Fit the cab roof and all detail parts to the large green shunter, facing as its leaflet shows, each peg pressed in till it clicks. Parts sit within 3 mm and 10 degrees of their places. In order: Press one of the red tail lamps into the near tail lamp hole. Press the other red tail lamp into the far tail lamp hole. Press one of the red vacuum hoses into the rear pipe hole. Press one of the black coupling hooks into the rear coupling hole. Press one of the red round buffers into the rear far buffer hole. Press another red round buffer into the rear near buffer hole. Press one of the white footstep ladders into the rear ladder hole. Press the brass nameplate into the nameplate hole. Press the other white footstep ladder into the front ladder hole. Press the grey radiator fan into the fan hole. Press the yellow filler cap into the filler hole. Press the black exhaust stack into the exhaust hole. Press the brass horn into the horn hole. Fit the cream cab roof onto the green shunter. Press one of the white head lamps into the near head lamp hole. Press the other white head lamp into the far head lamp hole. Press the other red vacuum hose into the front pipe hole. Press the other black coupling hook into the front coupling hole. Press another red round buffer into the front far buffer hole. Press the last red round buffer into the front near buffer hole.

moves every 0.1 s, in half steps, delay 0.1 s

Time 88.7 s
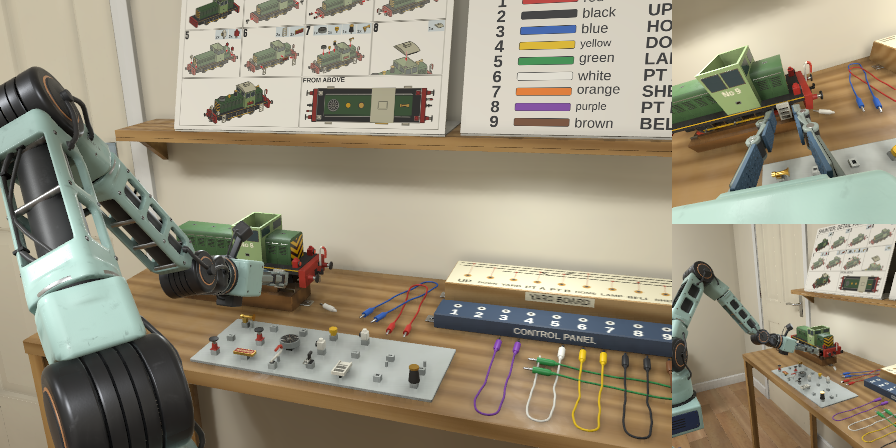C517 R460619549533542585593502463031e411522440

R491500463471500513500
R491500460465500512520
R491500460464500514500
R491500463464500514500
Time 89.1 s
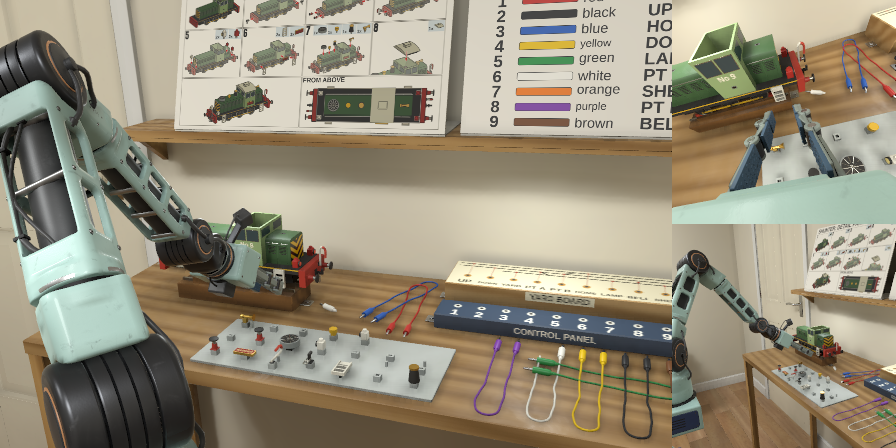C517 R458619541529561574593502463039e416514434

R493502466464500514500
R493500466464500514500
R493500466465500515500
R492502464465500515500
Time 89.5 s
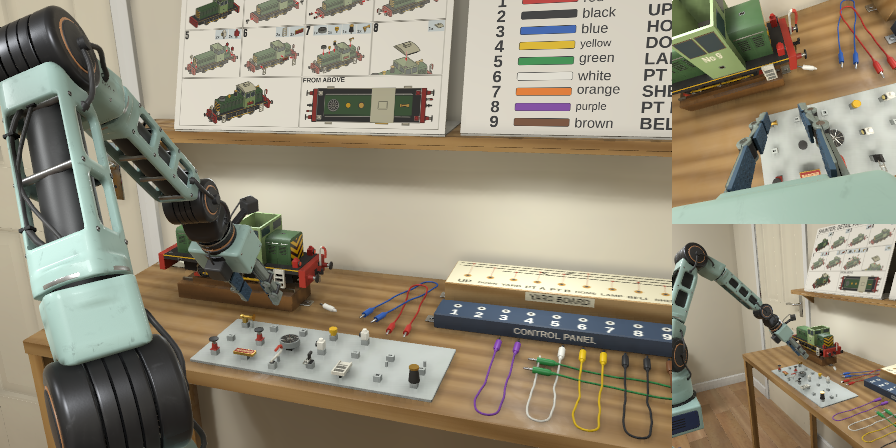C517 R456619533520583553593502462051e424507429

R493502466464500514500
R493502466464500514500
R493502466464500514500
R493502466464500514500
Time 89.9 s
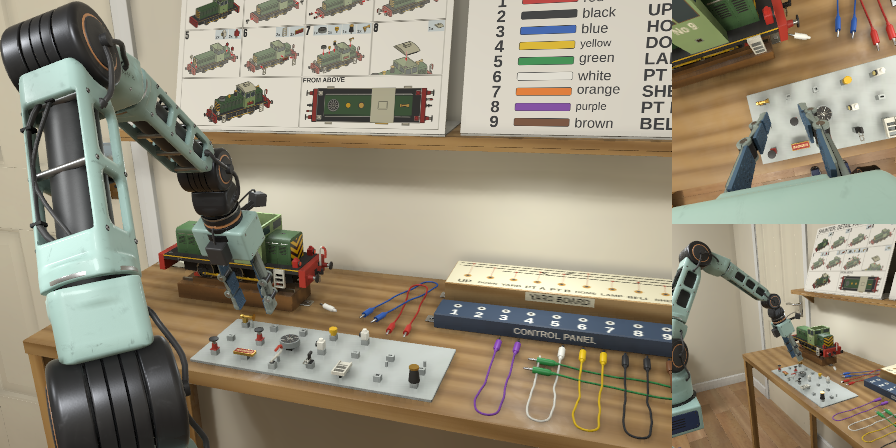C517 R455619526512594533592501462051e428507431

R493502466462500515500
R493502466462500515500
R493504468465500515500
R493508469465500515500
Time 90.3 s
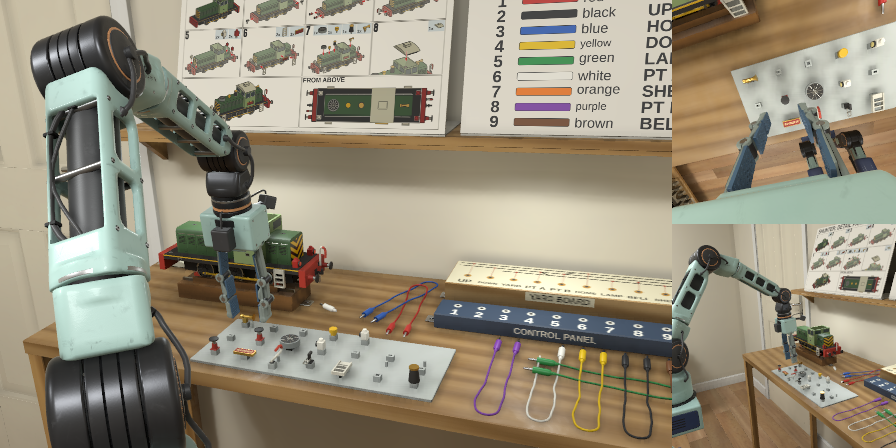C517 R454619518502600506592501462051e432511437

R494512470464502514500
R494514473468500513500
R495516480474500510500
R498516486478500509500
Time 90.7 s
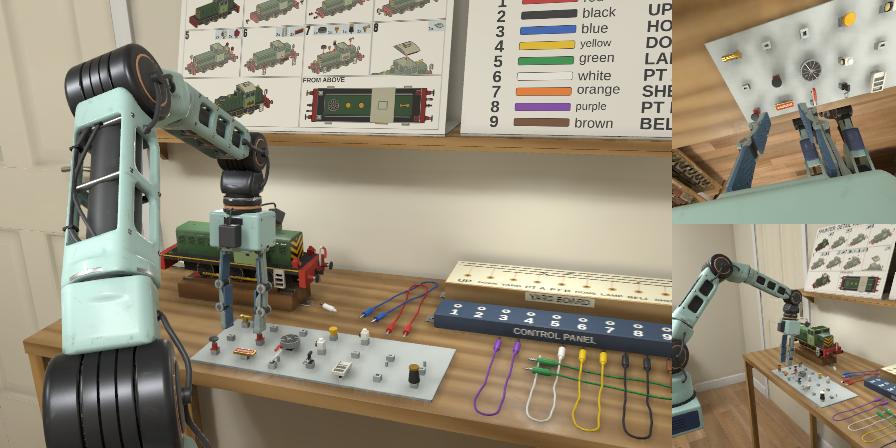C517 R452621512492598482592500462051e436518446

R498516491484500506500
R499510496491500505500
R499504499
hold
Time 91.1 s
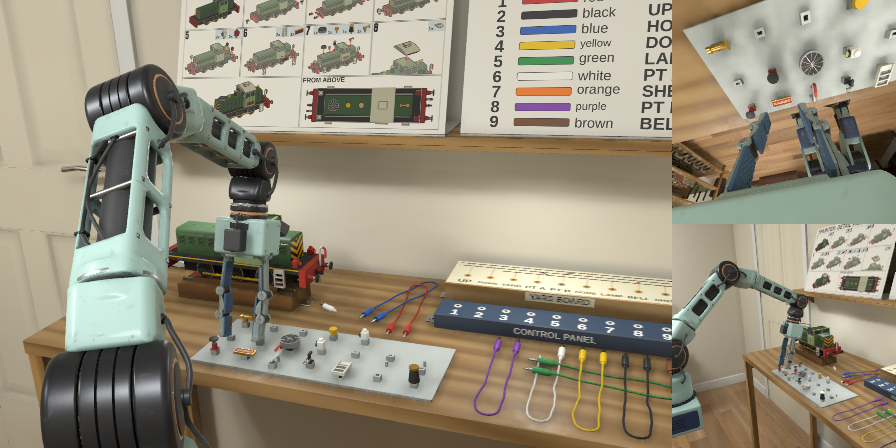C517 R452624511488595472592500462051e438525452

hold
hold
R499518499
R499536499
R499536499
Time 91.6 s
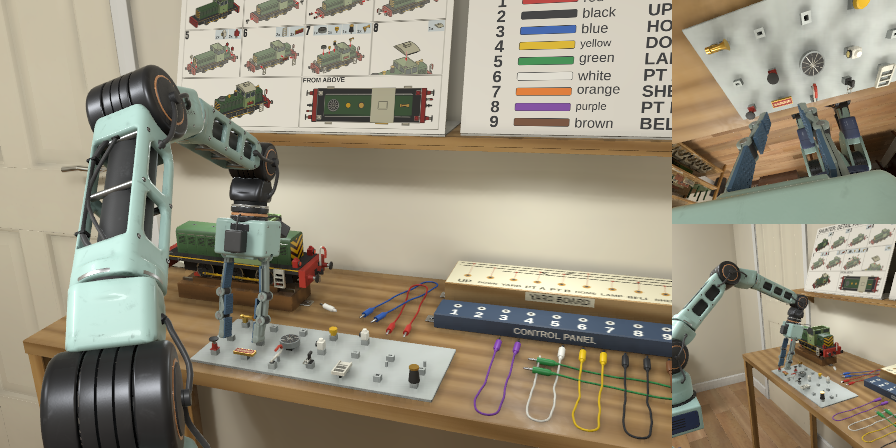C517 R452626510488595472592501462051e439526453

R501522499
R501510499
R500504500
hold
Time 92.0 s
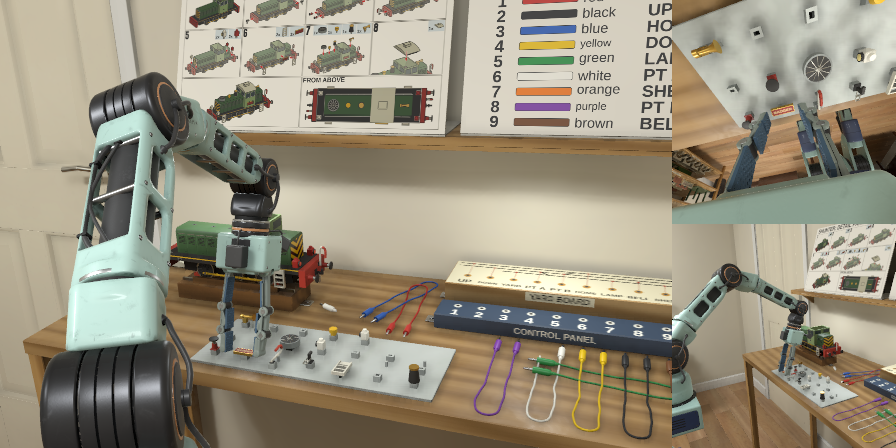C517 R452631510488595472592501462051e439527454

R500500500500500500460
R500500500500500500460
R500500500500500500460
R500500500500500500460
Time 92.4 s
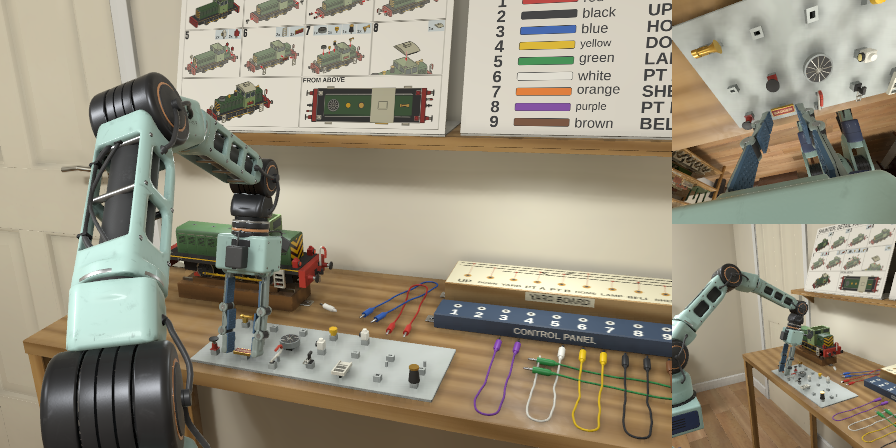C517 R452631510488595472592501462038e439527454

R500500500500500500490
R500500500500500500490
R500498500500500500490
R500494500
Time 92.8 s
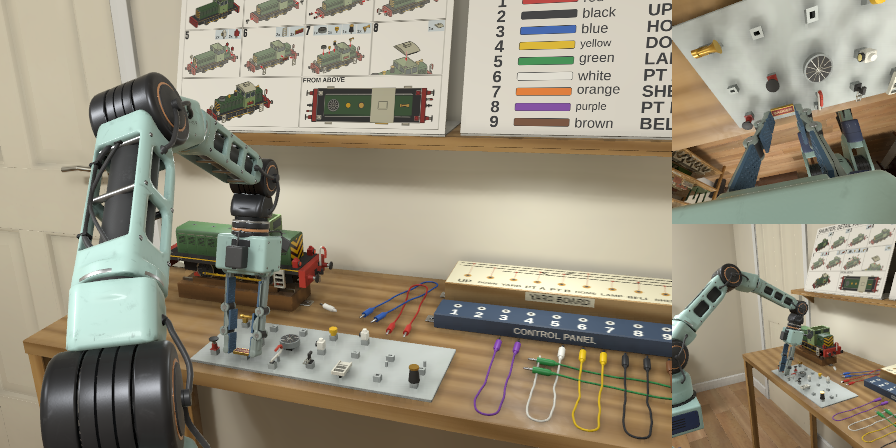C517 R452631510488595472592501462037e439527454

R500490500
R500482500
R500478500
R501484501
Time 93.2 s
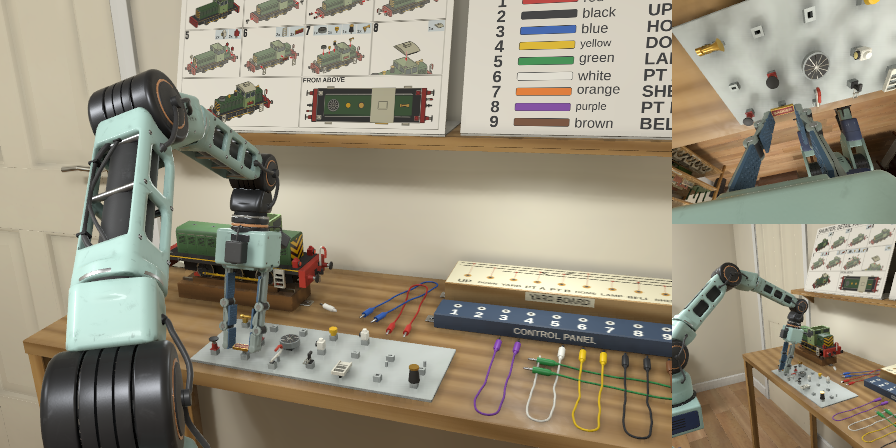C517 R452628510488595472592501462037e439526453

hold
R500500500
hold
hold
hold
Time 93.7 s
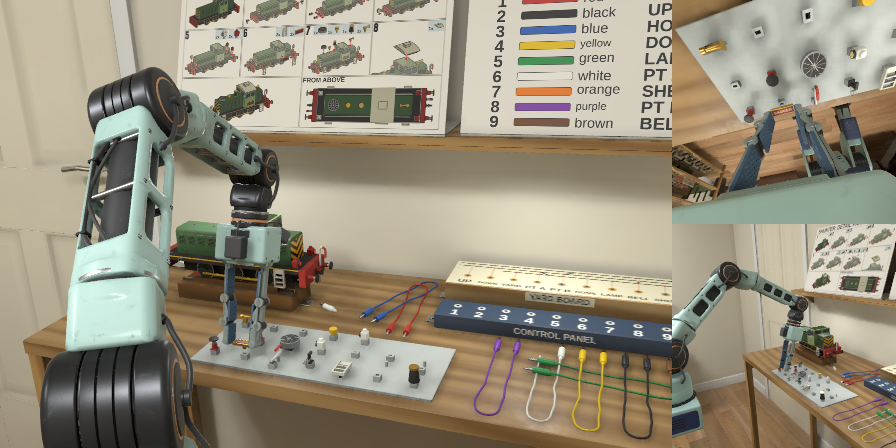C517 R452627510488595472592501462037e439526453

R498490507507500496500
R498480513517500492500
R495478518526500490500
R495482524532500487500
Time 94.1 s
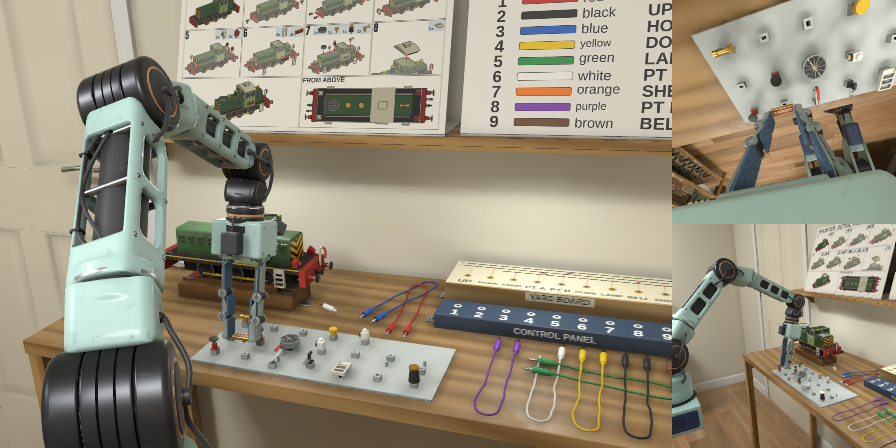C517 R452624512491598480592501462037e437522450

R494486532533500486500e468462456
R493488534533500486500
R491490535533500486500
R493490536533500486500
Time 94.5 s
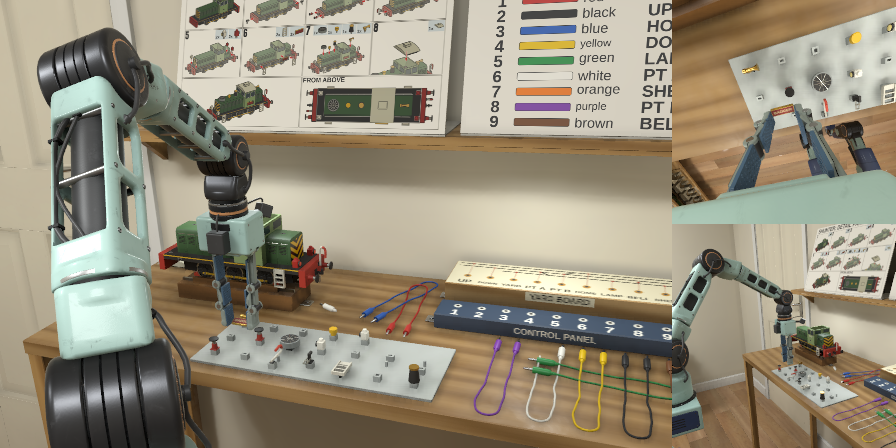C517 R450621519501600505592501462037e432514440

R493492536533500486500
R493492536533500486500
R493490536535500485500
R491490538535500485500
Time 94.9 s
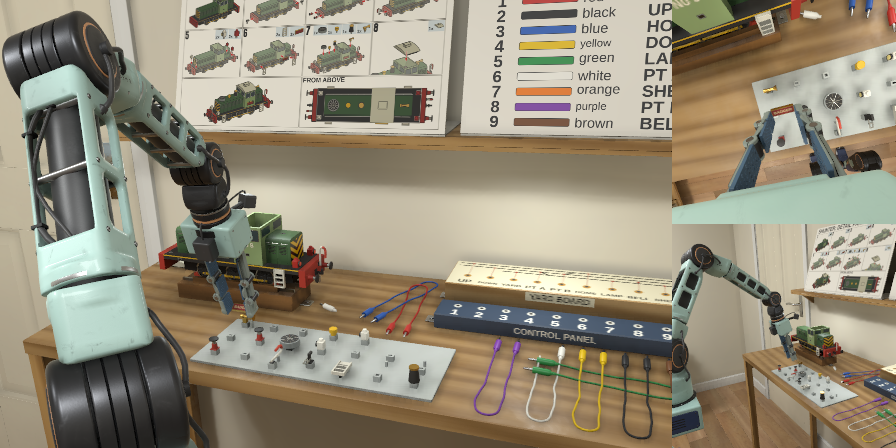C517 R448619527511595529592501462037e426509433

R490492536533500486500
R493492536533502486500
R493490536533500486500
R491490538535500488500
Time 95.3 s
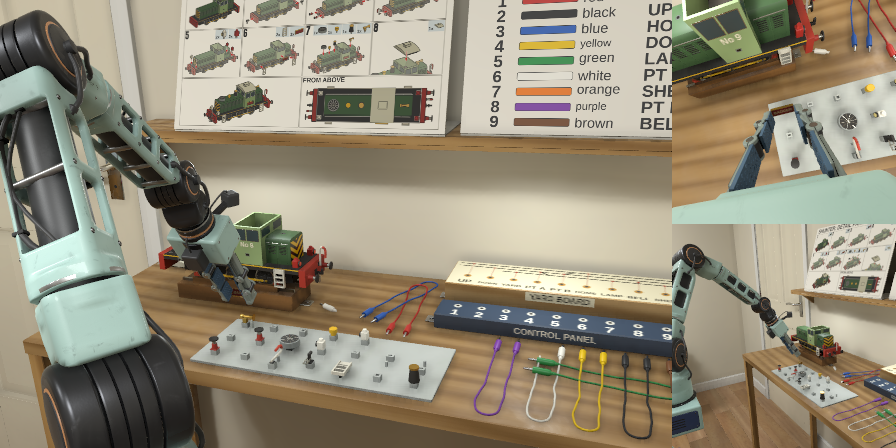C517 R446617536521581555592502462037e416509428

R493490536535500488500
R493492536533500486500
R494492538535500485500
R495490539535502485500
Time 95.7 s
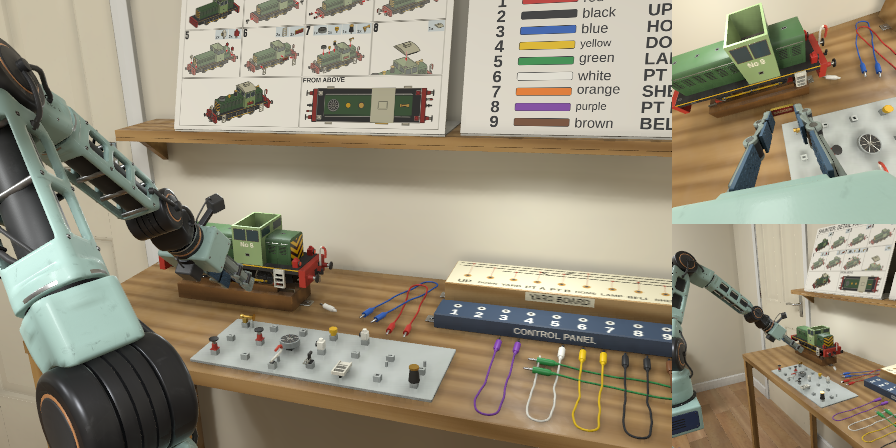C517 R445615543527565571593502462037e406514428

R495490539533502486500
R497490541533500486500
R499492538529500487500
R501496531523500490500
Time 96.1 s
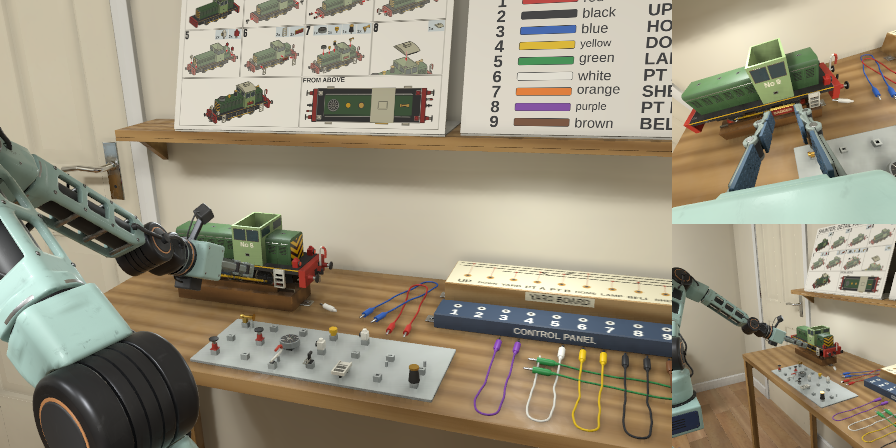C517 R444613552533543584593502462037e391528430

R503498521517500492500
R503498516512500495500
R502498509506500497500
hold
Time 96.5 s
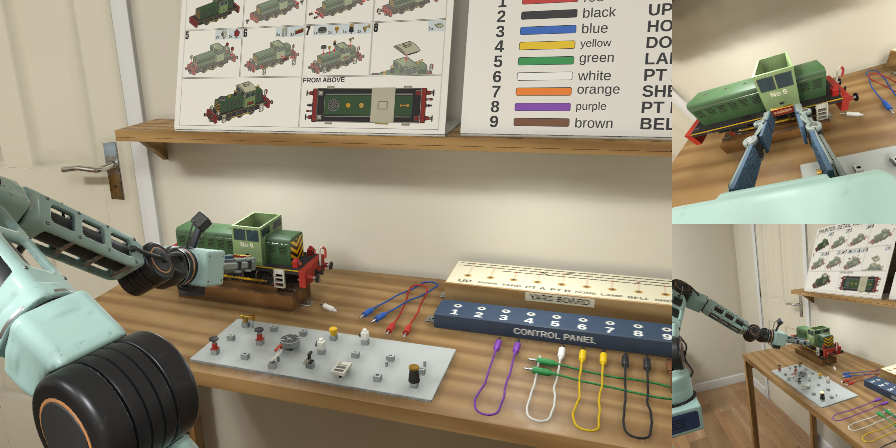C517 R444612557535532588593502462037e384540433

hold
R500502500
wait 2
R501502501
hold
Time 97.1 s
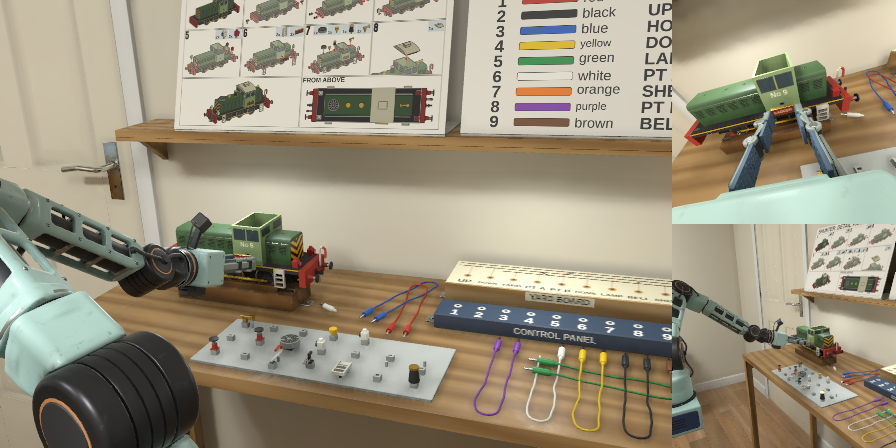C517 R445613557535531588593502462037e384541433

hold
hold
R501500504
R502498509499500501500
R502500509
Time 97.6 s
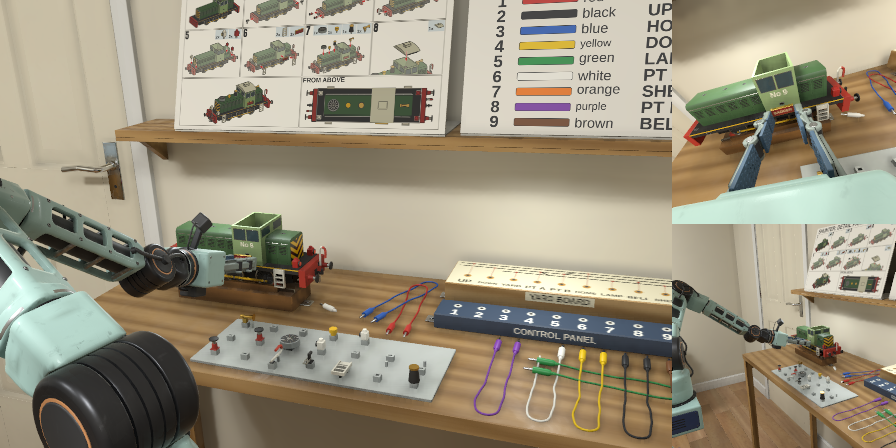C517 R445613557535531588593502462037e385541434

R502498509
R505500512
R508500515
R505500512
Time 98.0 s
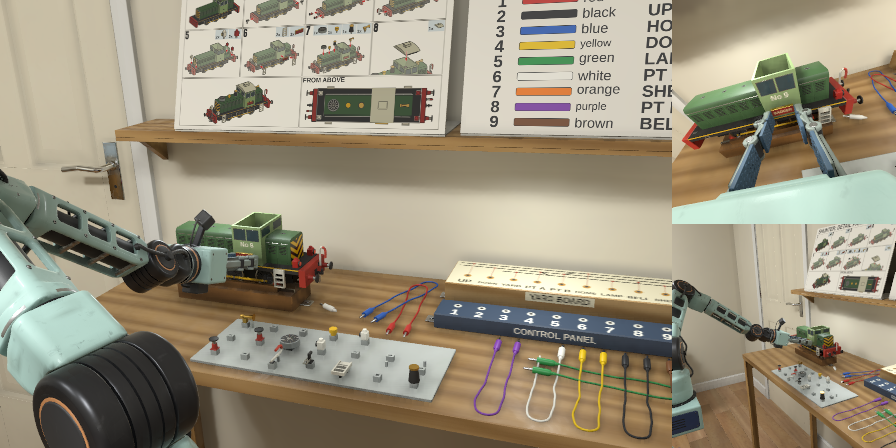C517 R446613559535532588592502462037e385541435

hold
hold
hold
R502502509
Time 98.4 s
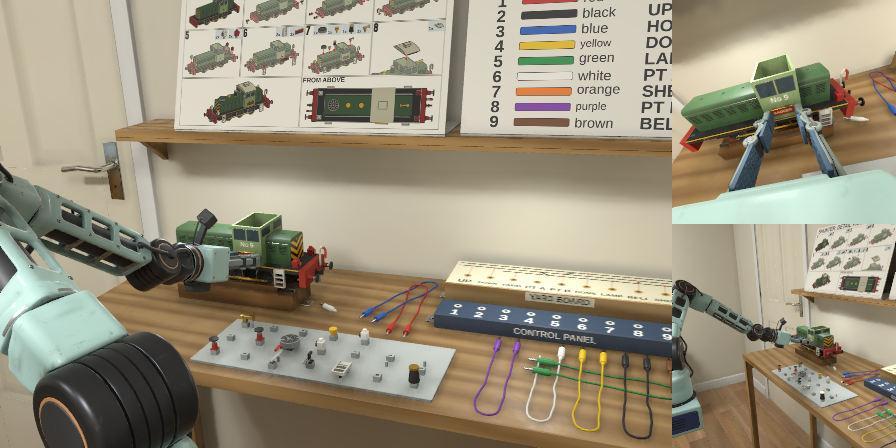C517 R446613560535532588593502462037e386541436

R505502514
R508502517
R507502520
hold
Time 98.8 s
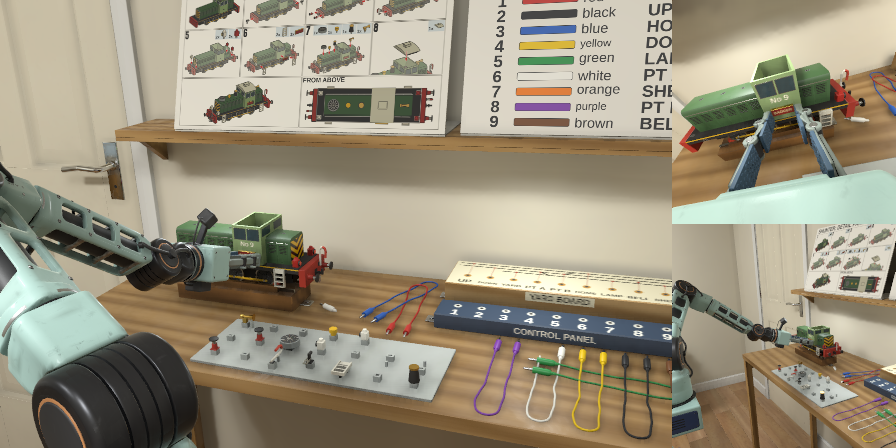C517 R446612561535532588593502462037e387541437

hold
R501508504
R499508496
R497506494
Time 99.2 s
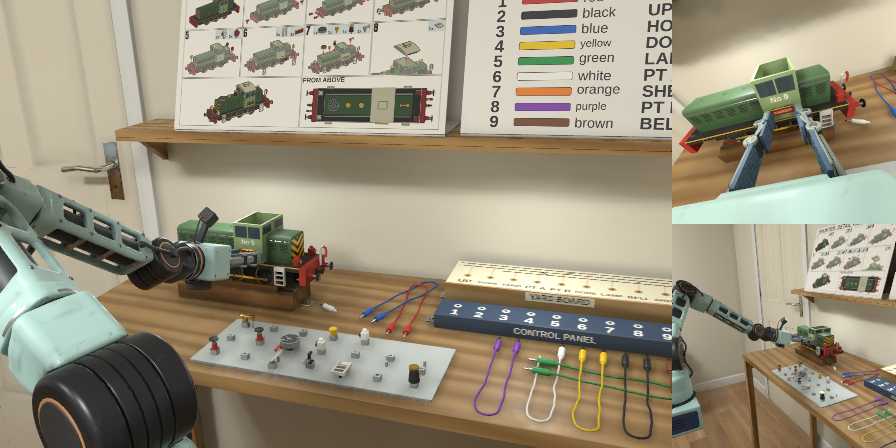C517 R446612561535531588593502462037e387541436

R499500499
hold
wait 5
R499500499
R499500496
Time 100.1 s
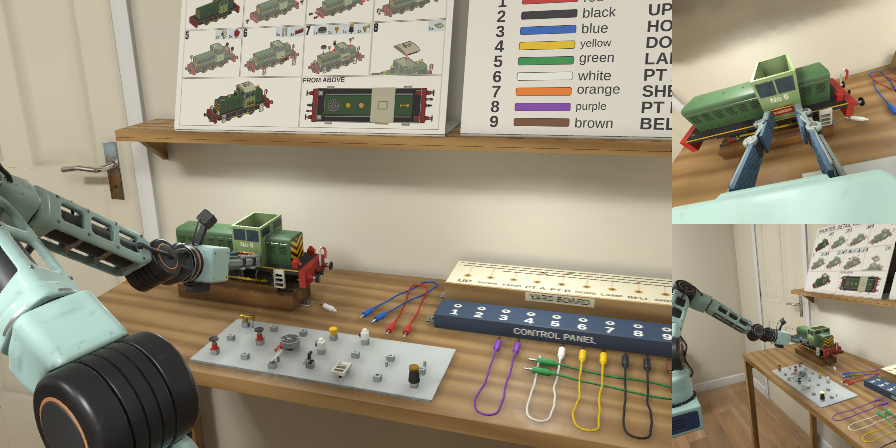C517 R446613560535532588593502462037e386541436

hold
R499500499
hold
hold
R499500496
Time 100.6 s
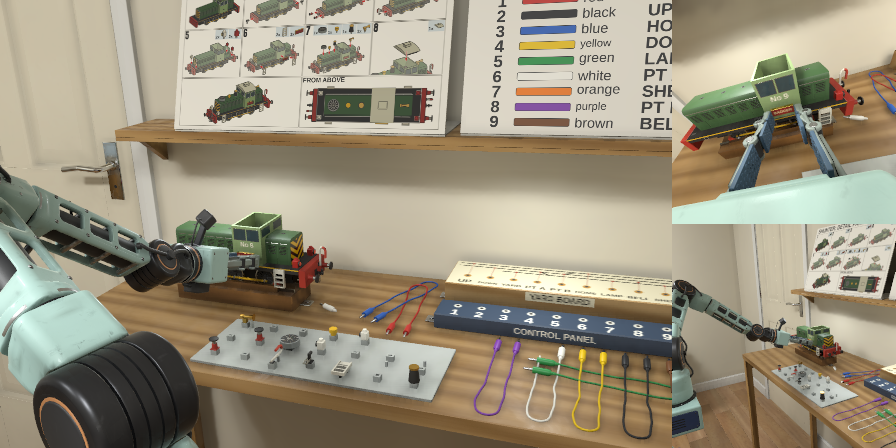C517 R446613560535532588592502462037e386541435

R495500491
R495500488
R498498491
R501498501
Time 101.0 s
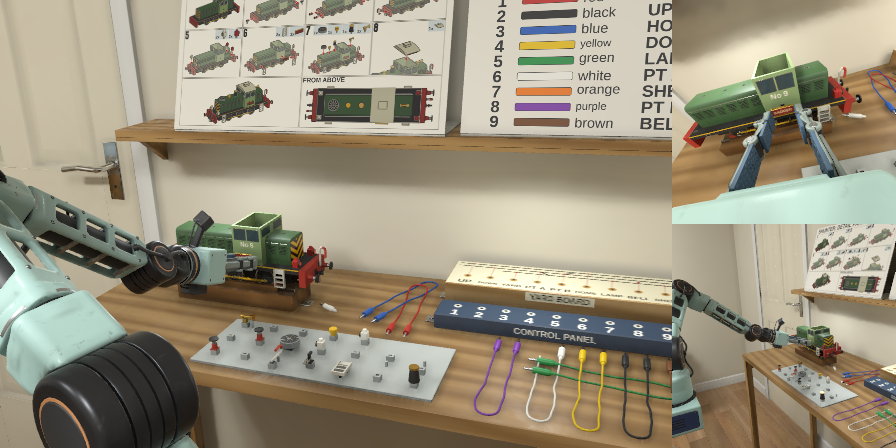C517 R445613558535532588593502462037e385540434

R504500510
R505502514
R505502514
R504500510
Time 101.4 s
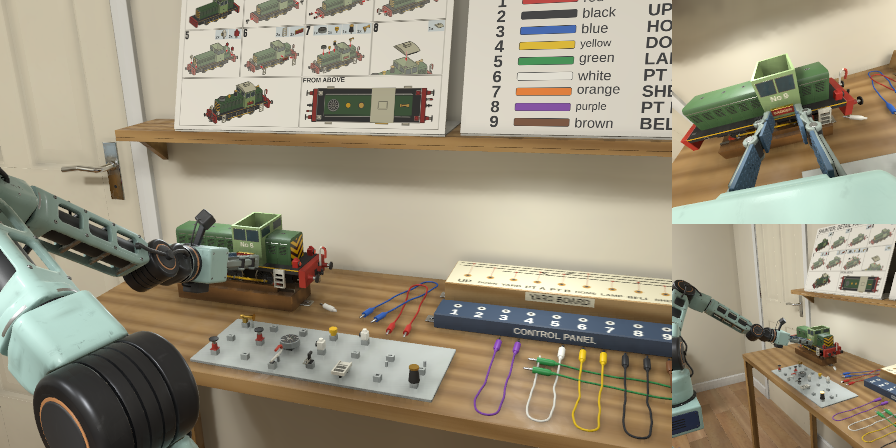C517 R446613560536532588592502462037e386541435

hold
hold
R504500510
R506500516
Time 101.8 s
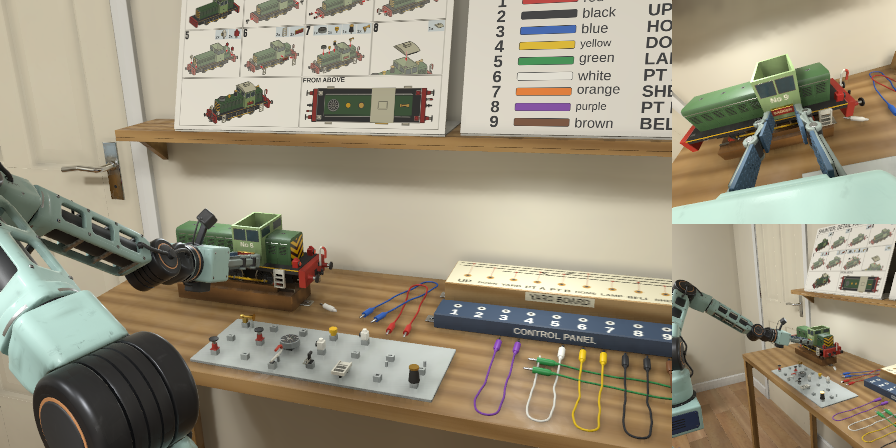C517 R446613560535532588593502462037e386541436

R507500520
R507502520
R506504519
R505504517
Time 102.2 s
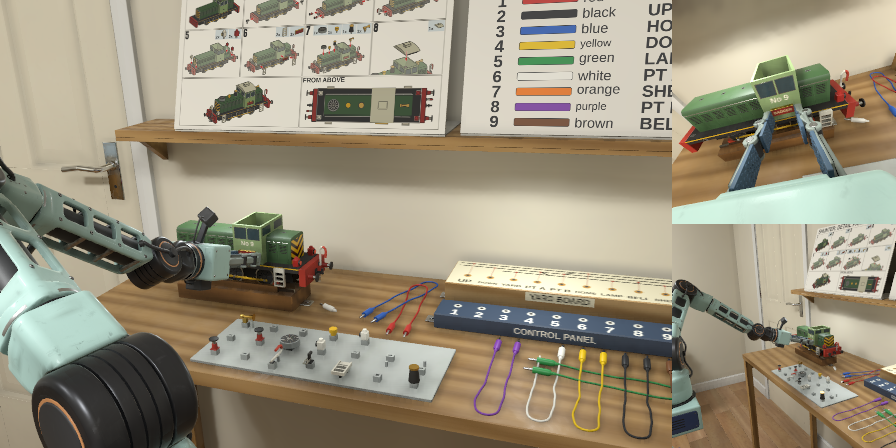C517 R446612561535532588593502462037e387541436

R502504509
R499504499
R496504496
R497502497
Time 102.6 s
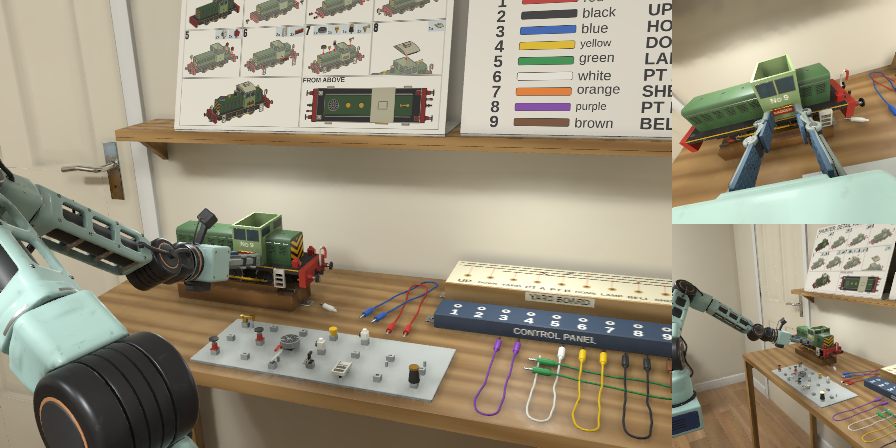C517 R446613560535532588593502462037e387541436

hold
R500500500
hold
hold
R499500499
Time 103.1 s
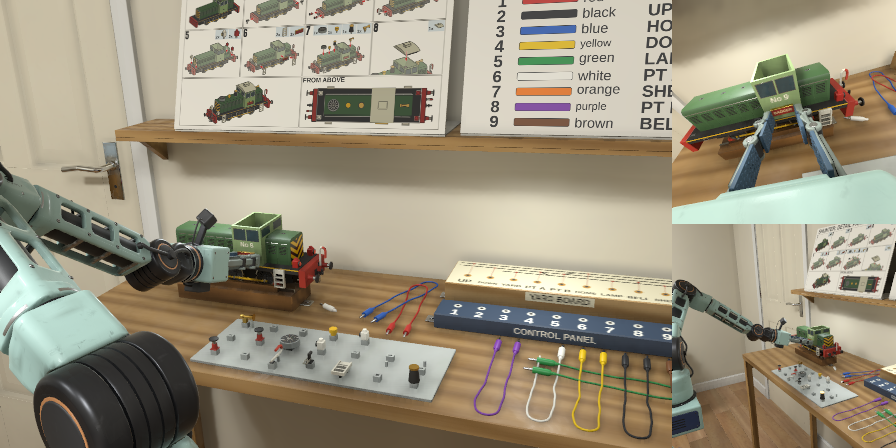C517 R446613560535532588593502462037e386541436

R497500497
hold
R499500499
hold
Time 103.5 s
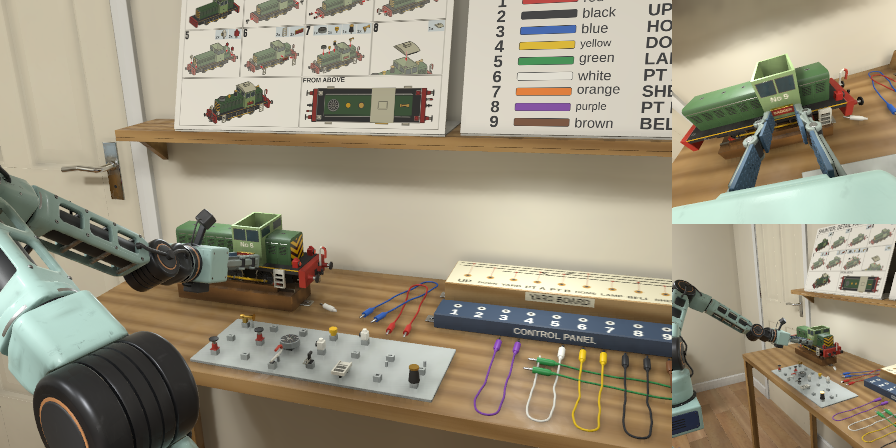C517 R446613560535532588592502462037e386541435

hold
R501500504
R502500509500500500510
hold
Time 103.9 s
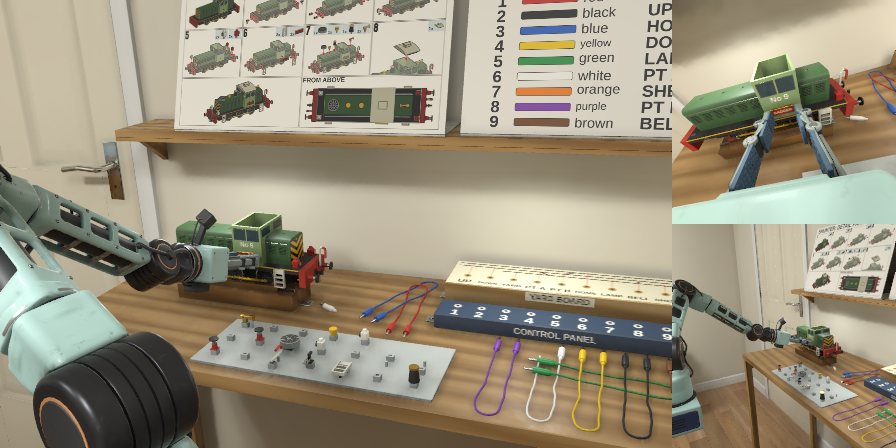C517 R446613560535532588593502462037e386540435

hold
hold
hold
R500500497
R499500496500500500460
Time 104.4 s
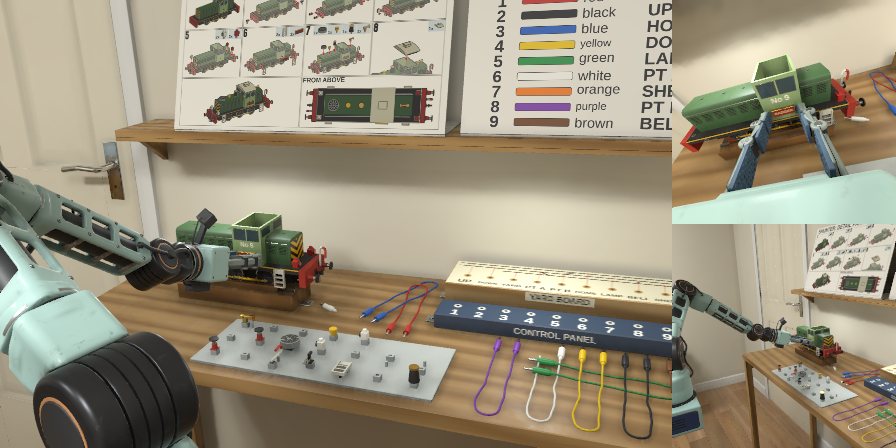C517 R446612561535532588593502462047e386541436

R499500496500500500460
R499502499500500500460
R497502500500500500462
hold
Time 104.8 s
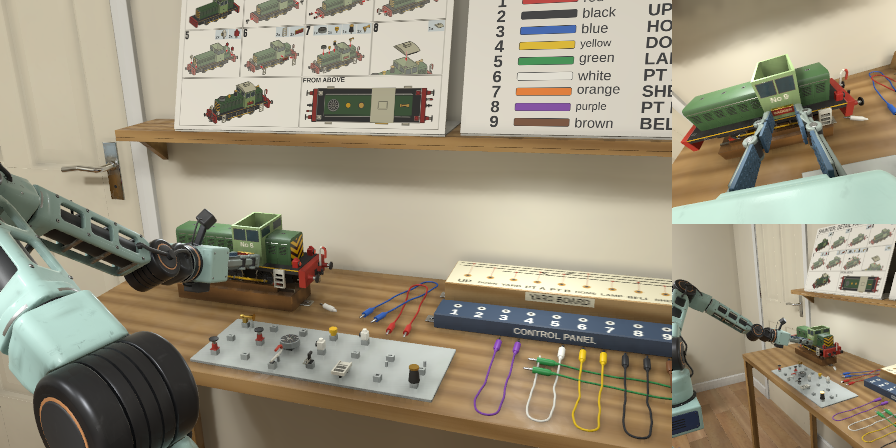C517 R446612560535532588593502462037e386540435

hold
hold
R500500500
hold
hold
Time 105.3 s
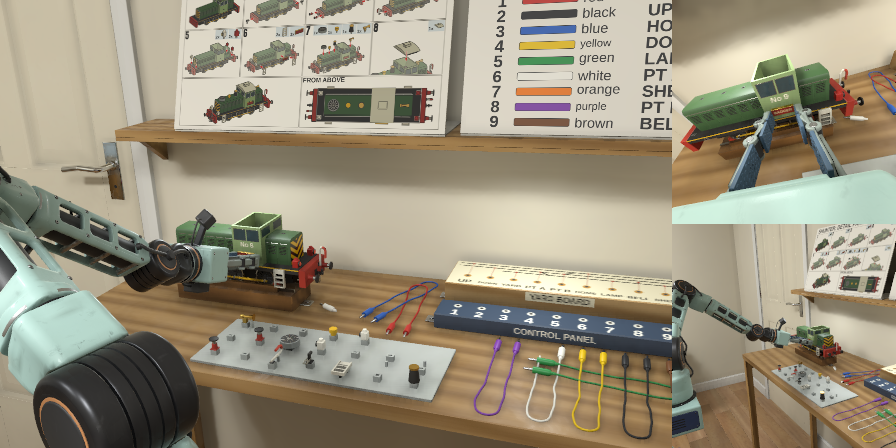C517 R446612560535532588592502462037e386541435

R500502503
R501502504
hold
hold
